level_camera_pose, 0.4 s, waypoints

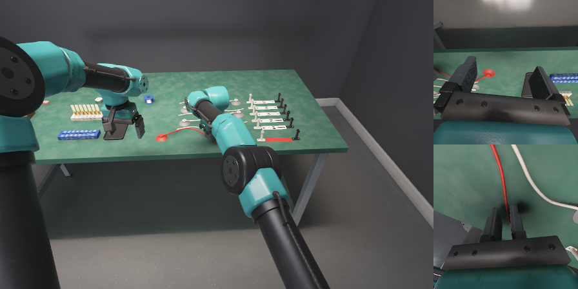R -24 626 771, -11 98 14, 72 -2 70, 18. L -306 500 634, 0 100 0, -99 0 15, 94. Camera 659, 0 66 75, 100 0 0
R494657443489598514572498570018 L423625408500600500401500515094

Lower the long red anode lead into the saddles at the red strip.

R494661444489598514572498570018
